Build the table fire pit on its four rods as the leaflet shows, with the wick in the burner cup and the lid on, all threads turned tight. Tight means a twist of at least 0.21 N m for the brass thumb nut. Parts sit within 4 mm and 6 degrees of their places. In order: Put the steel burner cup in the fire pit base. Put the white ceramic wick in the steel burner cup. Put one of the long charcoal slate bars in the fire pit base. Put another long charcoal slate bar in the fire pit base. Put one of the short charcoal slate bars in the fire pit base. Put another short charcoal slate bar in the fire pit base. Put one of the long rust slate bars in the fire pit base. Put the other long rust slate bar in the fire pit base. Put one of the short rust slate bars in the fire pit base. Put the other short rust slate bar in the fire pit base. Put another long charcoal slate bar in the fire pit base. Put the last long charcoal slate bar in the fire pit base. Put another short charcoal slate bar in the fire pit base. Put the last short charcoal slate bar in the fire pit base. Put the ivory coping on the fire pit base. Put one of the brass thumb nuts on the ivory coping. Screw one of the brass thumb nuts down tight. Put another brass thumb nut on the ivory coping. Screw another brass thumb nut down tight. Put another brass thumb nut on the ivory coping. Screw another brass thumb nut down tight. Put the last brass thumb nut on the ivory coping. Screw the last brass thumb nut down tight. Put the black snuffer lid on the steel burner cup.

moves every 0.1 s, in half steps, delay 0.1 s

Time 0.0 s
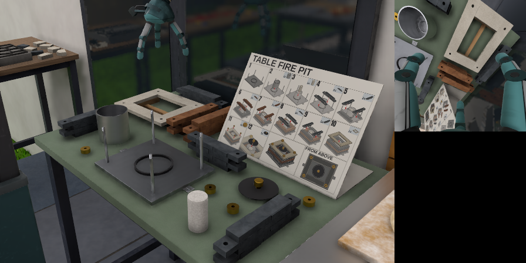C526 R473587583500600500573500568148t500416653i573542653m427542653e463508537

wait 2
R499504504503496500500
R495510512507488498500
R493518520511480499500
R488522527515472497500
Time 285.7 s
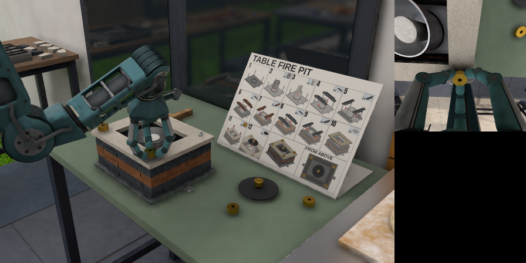C526 R475618468500600500527500404023t500480651i517510651m483510651e425583422

R498500501500506500500m521487487
R500500500500536500500m520487487
R500500500500570500500m520487488
R497500499500590500500m520486487
R497500499500592500500t500513494i484491492m516490491
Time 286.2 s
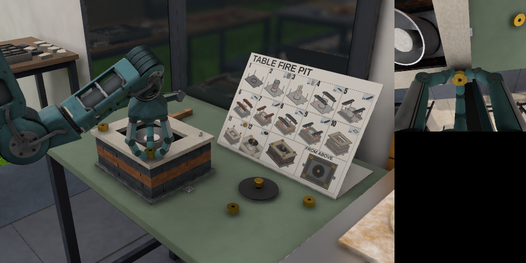C526 R475618468500600500511500401022t500480651i517510651m483510651e421583420

R497500499500592500500t500504499i494497498m505496498
R497500499499586498500t500499500i501500500m499500500
R498500501499556498500t500499500m499501500
R498500501500516500500t500499499i501501499m499501499
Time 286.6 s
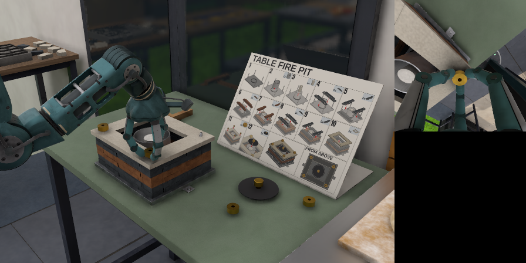C526 R474618468500600500442500418025t500479652i518510652m482510652e414584418

R500500500500464500500t500498500i501501500m498501500
R500500500500424500500t500494500i506503500m495503500
R500498500500404500500t500491500i509505500m493504501
R499498503500398500500t500492501i507504501
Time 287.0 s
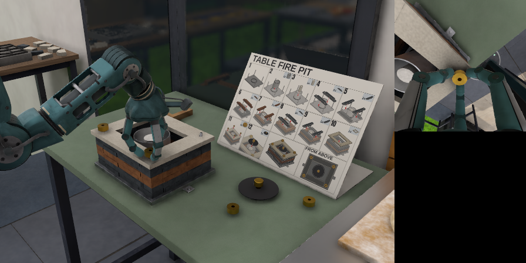C526 R474618468500600500456500410031t500475651i520512652m480512651e415584418

R499498503500398500500t500496501m496502501
R501498502500406500500
R501498502501440502500t500501500
hold
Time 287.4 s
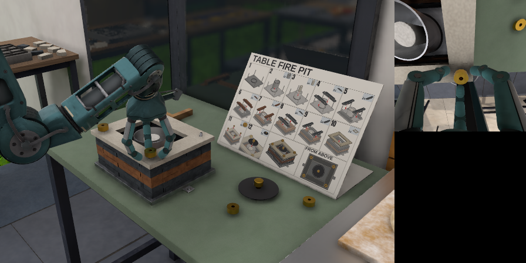C526 R474618468501600500526500403046t500468652i527516653m474515652e424583422

hold
R499500498500500500500
hold
hold
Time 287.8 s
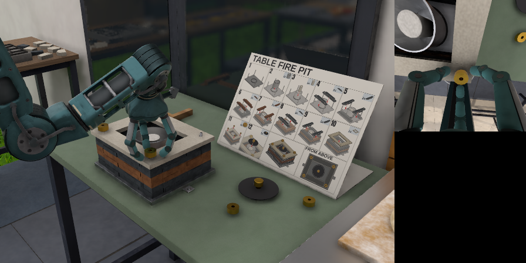C526 R474618468500600500535500406045t500469652i527516653m474515652e426582422

R533500482
R559500461
R549500448
R515500444
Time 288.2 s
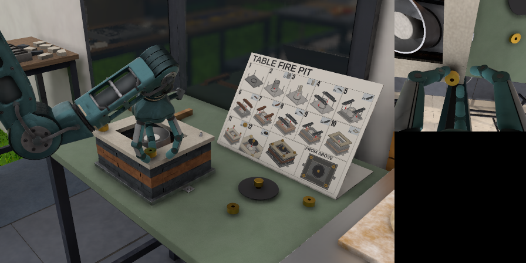C526 R480618465500600501536501407047t500466653i527516653m474515652e429582423

R474500453
R445500466t500504499
R435502497
R449502528
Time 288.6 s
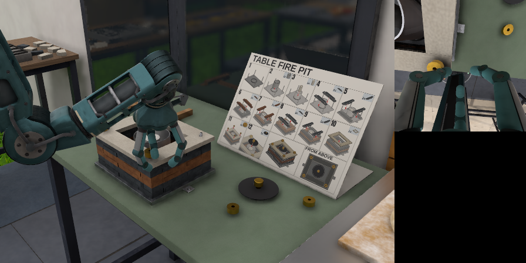C526 R480618456500600501535501406044t500472651i527516653m474515652e425583419

R489500547t500498501
R526502547
R554502528500500500500
R567500502t500501500
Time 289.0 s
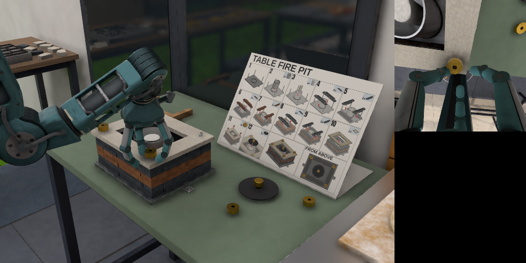C526 R473618463499600500536500407046t500467653i527516653m474515652e424583420

R547500470t500505499
R513500449t500507498
R473500451t500506498
R446500468
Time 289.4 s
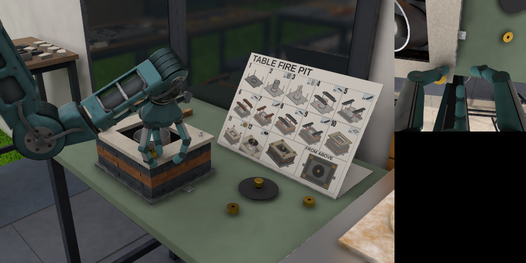C526 R483618461500600500536500407047t500466653i527516653m474515652e430582421

R437500498
R452502529t500498501
R493502545t500497501
R527502545
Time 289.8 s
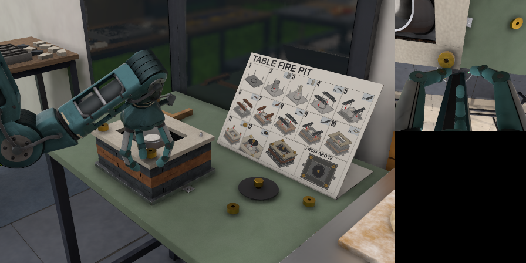C526 R472618458500600500535500406044t500472651i527516653m474515652e421584418

R556500527t500497501
R567500502t500501500
R548502471t500505499
R514500451t500507499
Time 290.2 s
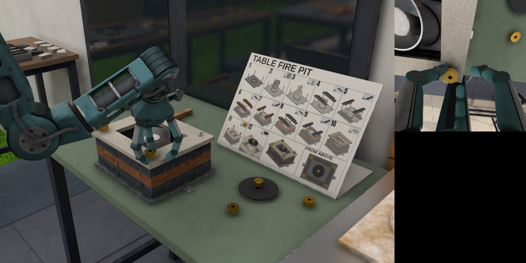C526 R478618464500600500536500407050t500463654i527516653m474515652e429582422

R475500450t500507499
R444498464t500506499
R436500496
R451502527t500498500
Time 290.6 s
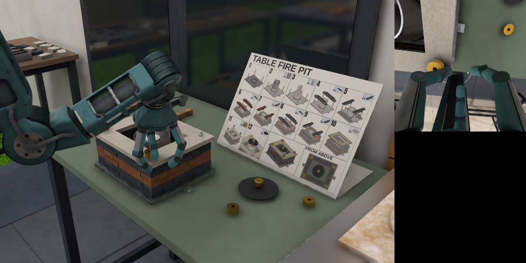C526 R480618456500600500535500406043t500473652i527516653m474515652e425583419

R493502545t500497500
R529502545t500497500
R556500527t500497501
R567500502
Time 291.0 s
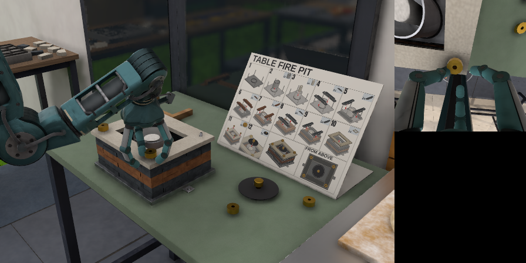C526 R473618463499600500536500407046t500468652i527516653m474515652e424583420

R547502470
R514500451t500507498
R473500451t500507498
R445498466
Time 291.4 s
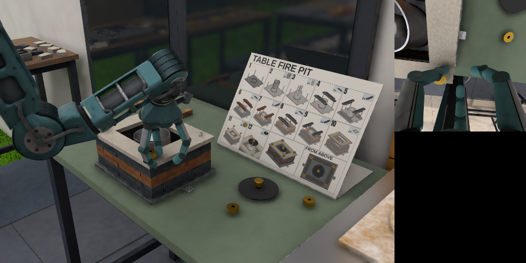C526 R483619460500600500535500406047t500466653i527516653m474515652e430582421

R436500496
R453502526t500497501
R493502545t500497501
R528502546
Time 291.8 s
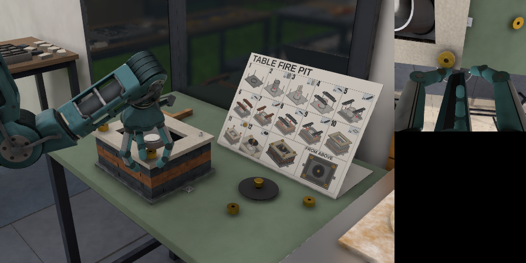C526 R473618457500600500535500406043t500472651i527516653m474515652e421584418

R550500537t500497501
R553500526
R514502517t500504499
R469500515
